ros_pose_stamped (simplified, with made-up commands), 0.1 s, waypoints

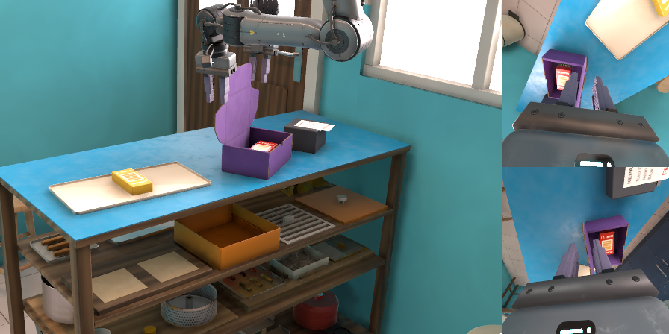R 364 -165 225, -3 17 -98, -99 -13 0, 30. L 325 129 226, 2 -17 -99, 99 13 0, 30. Base. Camera -515 1478 622, 45 -83 -35, -87 -49 5
right_pose: {position: {x: 0.3644, y: -0.1646, z: 0.2253}, orientation: {x: -0.750, y: 0.655, z: 0.067, w: 0.056}}
right_gripper: {position: 0.0299}
left_pose: {position: {x: 0.3249, y: 0.1287, z: 0.2260}, orientation: {x: 0.656, y: 0.750, z: -0.056, w: 0.065}}
left_gripper: {position: 0.0299}
base: {forward: 0.0000, left: 0.0000, turn_left: 0.000}

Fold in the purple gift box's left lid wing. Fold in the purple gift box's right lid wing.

right_pose: {position: {x: 0.3644, y: -0.1646, z: 0.2153}, orientation: {x: -0.751, y: 0.655, z: 0.063, w: 0.055}}
left_pose: {position: {x: 0.3249, y: 0.1287, z: 0.2160}, orientation: {x: 0.656, y: 0.750, z: -0.056, w: 0.065}}
base: {forward: 0.0000, left: 0.0001, turn_left: 0.000}
